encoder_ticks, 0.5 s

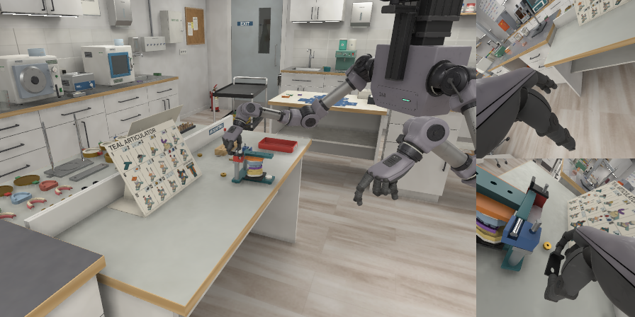R joints 33 26 71 45 -75 -39, 613 -427 85, 0 0 -100, 87 50 0, 22, tips 15 21 109, 23 71 109, 5 45 63, -12 42 56, -28 40 51. L joints 7 41 129 40 -89 16, 470 360 214, 0 0 -100, -98 17 0, 96, tips 15 10 124, 26 -103 125, 5 -104 125, -11 -40 66, -27 -37 59. Torso joints 733. Base. Camera 1119 964 650, -33 -87 -37, -93 36 0
2418,2346,2851,2564,1190,1608,22,15,21,109,23,71,109,5,45,63,-12,42,56,-28,40,51,2128,2509,3511,2502,1038,2229,96,15,10,124,26,-103,125,5,-104,125,-11,-40,66,-27,-37,59,733,0,0,2048

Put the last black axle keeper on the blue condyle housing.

2423,2355,2876,2569,1164,1627,8,15,28,107,22,65,107,5,45,63,-12,43,56,-27,40,51,2128,2509,3511,2502,1037,2229,96,15,10,124,26,-103,125,5,-105,125,-11,-40,66,-27,-38,59,733,0,0,2048
